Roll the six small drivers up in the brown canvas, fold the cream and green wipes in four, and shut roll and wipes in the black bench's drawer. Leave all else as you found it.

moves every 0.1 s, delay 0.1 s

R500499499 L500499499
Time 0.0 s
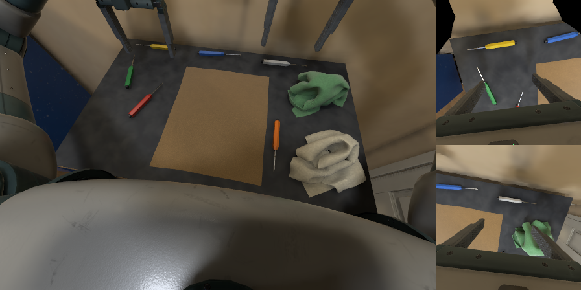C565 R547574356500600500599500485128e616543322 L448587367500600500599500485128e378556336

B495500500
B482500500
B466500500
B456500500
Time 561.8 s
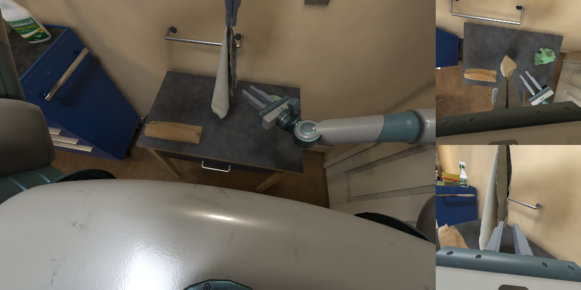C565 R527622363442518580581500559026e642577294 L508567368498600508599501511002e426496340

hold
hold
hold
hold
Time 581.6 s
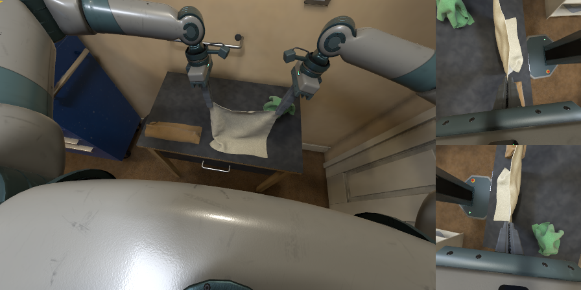C565 R557631344480597488515515598002e639568301 L492633354515597483485485402002e400550348

R504524524507500498500 L504523524507500499500
R504525524507500499500 L503523524507500499500
R504524525507500499500 L504523524507500499500
R504523524506500499500 L503523524507500499500e509510503
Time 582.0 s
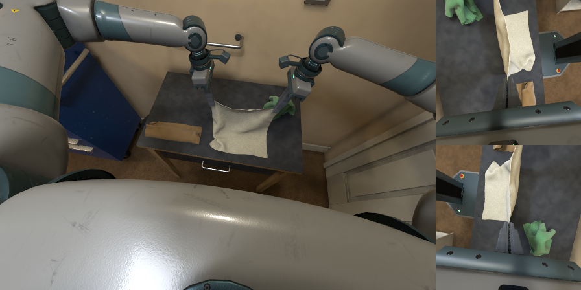C565 R558640352482598496515507599002e637572302 L494641362516598490484492402002e402555349

R503521522506500499500e494508505 L503520521506500499500
R503517518505500499500e495506504 L502517518505500499500
R501511513 L502511513
R501507508503500500500 L501508508503500499500
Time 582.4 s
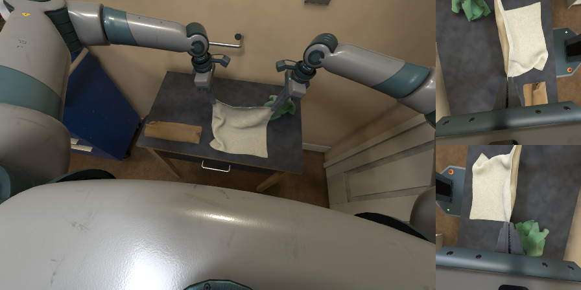C565 R559646359482598501515502599002e635574303 L495647369517598496484499401002e404557349

hold
R500501501
hold
hold
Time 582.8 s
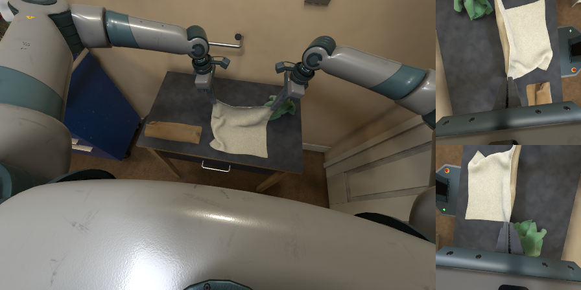C565 R559648361482598503515500599002e635575303 L495649371518598498484501401002e405558350

hold
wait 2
R499496496 L499496497499500500500
R499492493499500500500 L498492494
R498485487498500500500 L497485487498500500500
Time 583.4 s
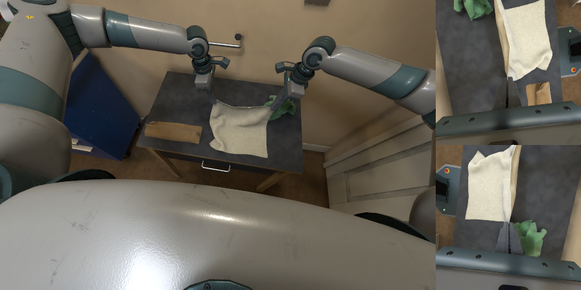C565 R559647361482598503515500599002e635575303 L495649371518598497484500401002e404558349

R497478481496500500500 L496478481497500501500
R496471476495500501500 L494472477495500501500
R496468473495500501500 L493468474495500501500
R496467471495500502500 L493467473494499500500
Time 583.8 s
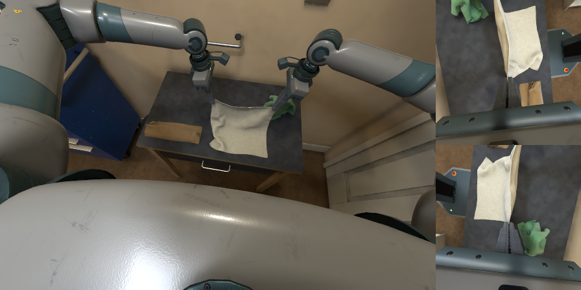C565 R558639354482598499515504599002e637571302 L493640364517598493484496401002e401554348

R496466471494500502500 L493467471494499500500
R495466471494500502500 L492467471494500500500
R495467470493500501500 L492467470493500500500
R495468469493500501500 L492468470493500500500e493484496
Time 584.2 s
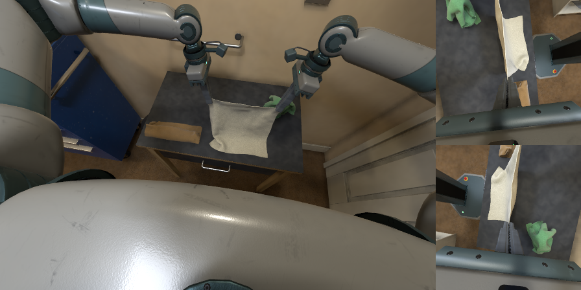C565 R557628344480598493516511598002e640567300 L491629354517598486485489402002e397549347

R495469469493500502500 L492469470493500501500
R494469469493500502500 L493469470493500501500
R495469469493500502500 L493469469492500501500
R494470469493500502500 L492470469492500500500
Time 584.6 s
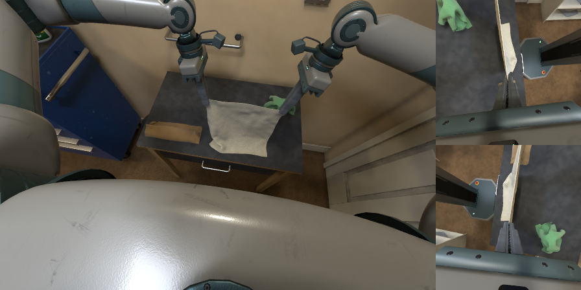C565 R555618334478596485515518597002e642563299 L489619345517596479485481403002e394544345

R494472469492500502500e504486498 L492471469493500500500
R494475469493500501500 L492474470493500501500
R494477469493500501500 L492477470494500501500
R494479469494500501500 L493479470494500501500e495490496
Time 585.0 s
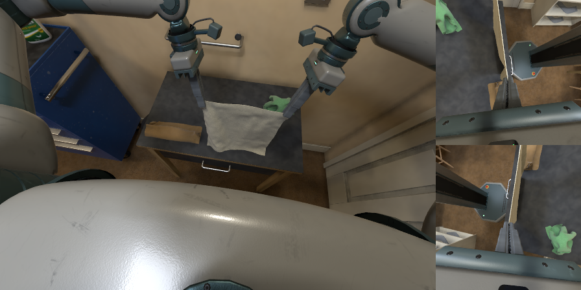C565 R553609324476595478515526595002e643558298 L486610335516594472486474405002e391540343

R493480469494500501500 L493480469494500501500e495490496
R494481471495500501500 L493481470494500501500e495490496
R494482474495499500500 L494482473495501501500
R496486479496499500500 L495486479
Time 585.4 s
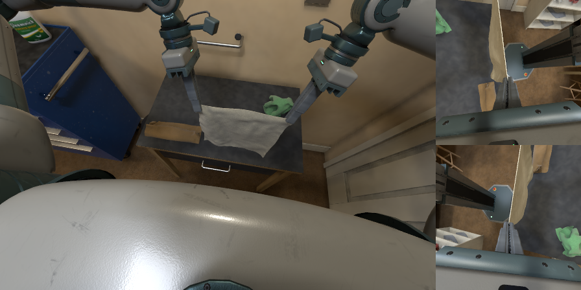C565 R551603315475593473515531594002e644556297 L484604326516593466486468406002e389537342

R497491485497500500500 L496490486497500500500
R498495491 L498495492498500500500
hold
L499499498
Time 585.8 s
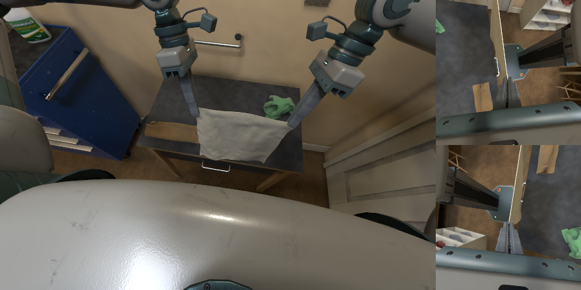C565 R550600311475592470515534593002e644554298 L484601322515592464486466407002e388535341

hold
hold
hold
hold
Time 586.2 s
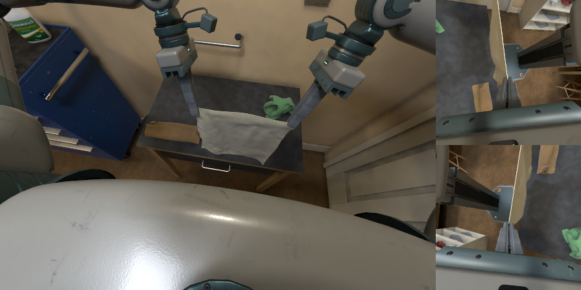C565 R550600311475592470515534593002e644554297 L483601322515592464486466407002e388535341

hold
hold
hold
R500499499
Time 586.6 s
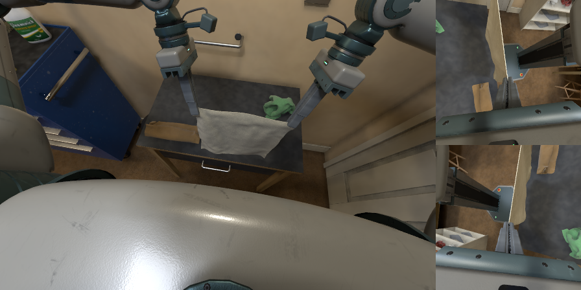C565 R550600311475592470515534593002e644554297 L483601322515592464486466407002e388535341

hold
hold
hold
hold
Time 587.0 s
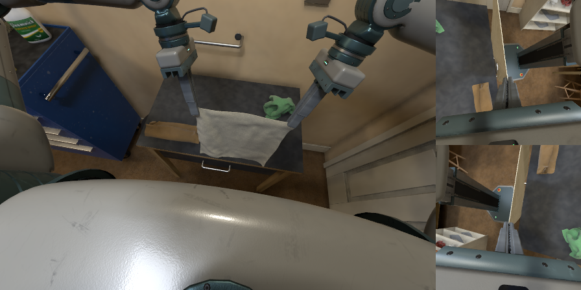C565 R550600311475592470515534593002e644554298 L483601322515592464486466407002e388535341

hold
hold
hold
hold
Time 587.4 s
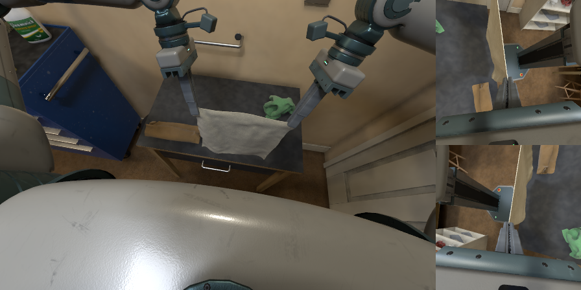C565 R550600311475592470515534593002e644554298 L483601322515592464486466407002e388535341

hold
hold
hold
hold
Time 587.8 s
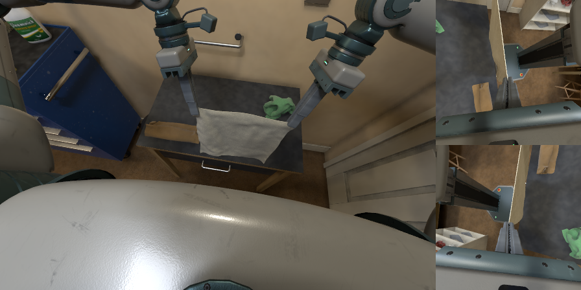C565 R550600311475592470515534593002e644554298 L483601322515592464486466407002e388535341

hold
hold
hold
hold
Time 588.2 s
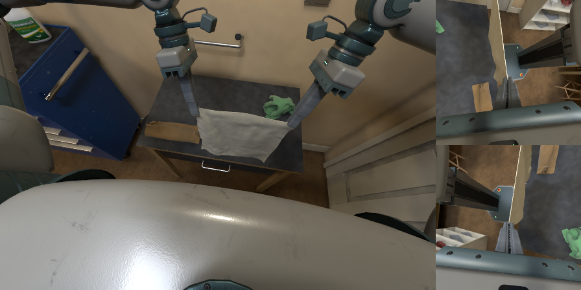C565 R550600311475592470515534593002e644554298 L483601322515592464486466407002e388535341

hold
hold
hold
hold
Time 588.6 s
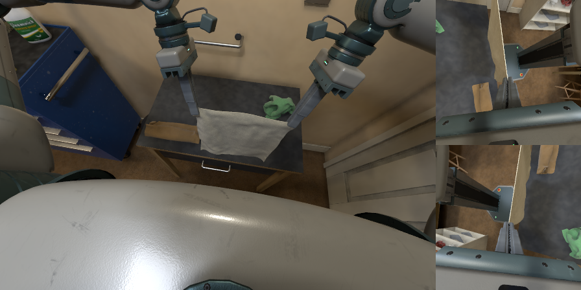C565 R550600311475592470515534593002e644554298 L483601322515592464486466407002e388535341

hold
hold
hold
hold
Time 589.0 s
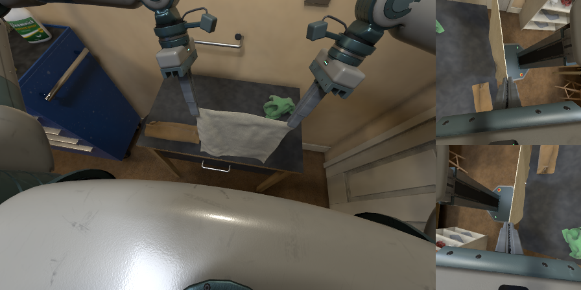C565 R550600311475592470515534593002e644554298 L483601322515592464486466407002e388535341

hold
hold
hold
hold
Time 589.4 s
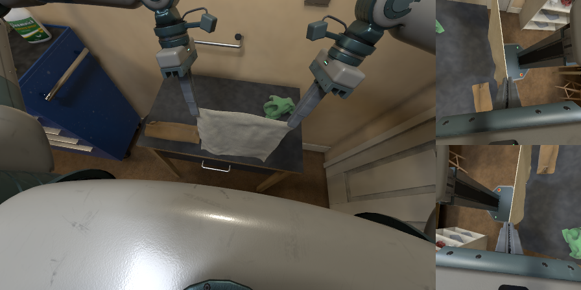C565 R550600311475592470515534593002e644554298 L483601322515592464486466407002e388535341

hold
R500500498 L500500498
R500501497 L499501497
R499504494499500500500 L499504494
R499506492 L498507492499500500500
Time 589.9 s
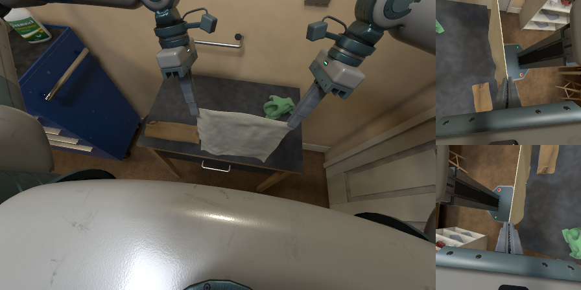C565 R550600310475592470515534593002e644554297 L483602321515592464486466407002e388536341

R498510489498500500500 L498510489498500501500
R497512486 L498513486
R497514485498500500500 L498515485498500501500
R497514486498500501500 L498515485498500500500
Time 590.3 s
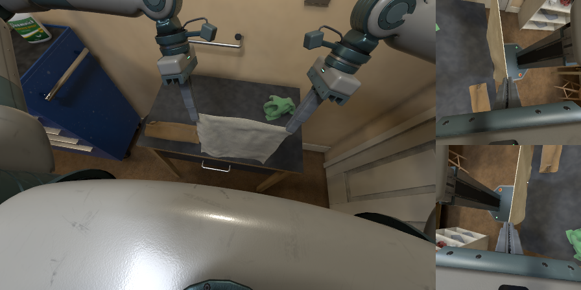C565 R550603308475592469515535592002e644556297 L483605318515591462486464408002e388537342

R499514491 L499514491
R499513496 L499513497
R500512501 L500513501
R500512504 L500512504
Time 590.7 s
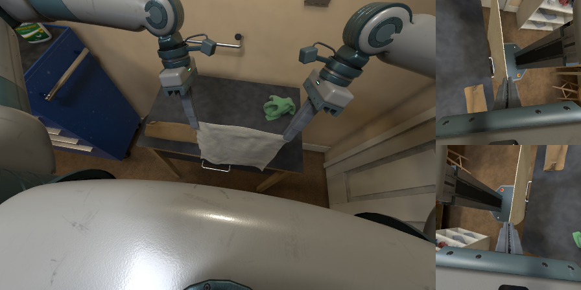C565 R549609305474591467515537592002e645560296 L483610315515591461486462408002e388542342

R501512510501500499500 L501512510501500500500
R503512516502500499500 L502512516502500500500
R504512524504500499500 L503512524504500499500e503504502
R505512531505500499500 L505513530505500499500e505502503
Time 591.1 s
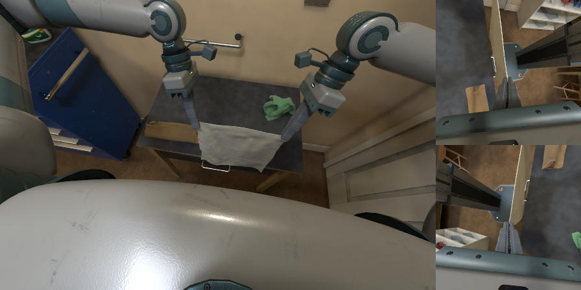C565 R550613309474591468515536592002e644562296 L483615319515591461486463408002e389544343

R506512534506500499500 L505512534506500499500
R506513536506500499500 L505513536506500499500
R506515538507500498500 L505514538507500500500
R506516539507500498500e493503508 L506516540507500500500
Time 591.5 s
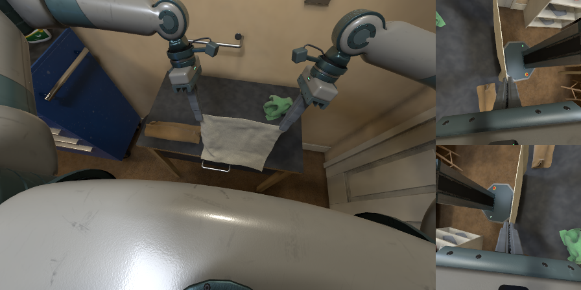C565 R552617320475593473515531594002e642564298 L485619331516593467485469406002e391545344

R507517541507500497500e493501509 L506518541508500500500
R508518542508500497500e492502509 L506519542508500500500
R507519541508499497500 L506519541508500500500
R506520541508499498500 L506520541508500500500
